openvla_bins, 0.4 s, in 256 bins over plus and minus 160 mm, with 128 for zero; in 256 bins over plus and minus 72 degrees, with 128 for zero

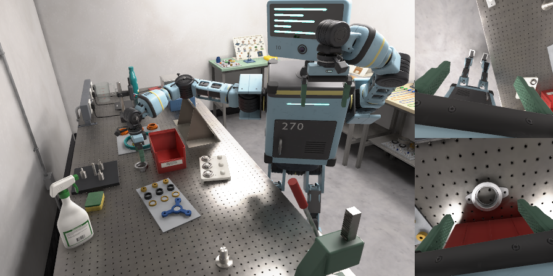R -338 80 1514, 7 88 47, -40 -41 82, 110. L 363 -111 948, 5 89 46, -98 -4 18, 110. Base. Camera 833, -5 -89 -46

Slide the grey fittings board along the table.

128 130 129 128 128 128 204 128 128 128 128 128 128 255 128 128 128
